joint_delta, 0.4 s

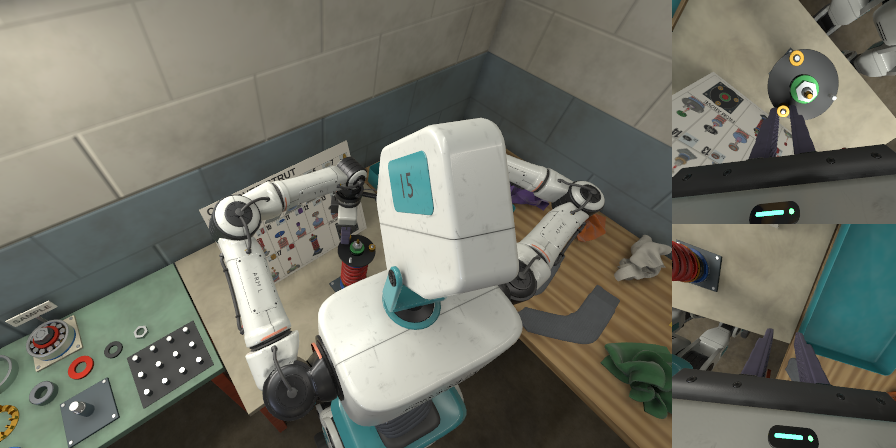R joints 104 76 -91 118 -81 99 22, 372 -349 1027, 0 0 -100, 36 -93 0, 36. L joints 115 3 -105 87 -64 79 -40, 411 -48 1026, 0 1 -100, -88 48 0, 18. Torso joints 388. Base. Camera -102 238 1856, 54 -27 -80, -42 -91 2

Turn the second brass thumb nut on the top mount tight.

R499501499502499499500500 L451501554489445544005491 T501 B500500500
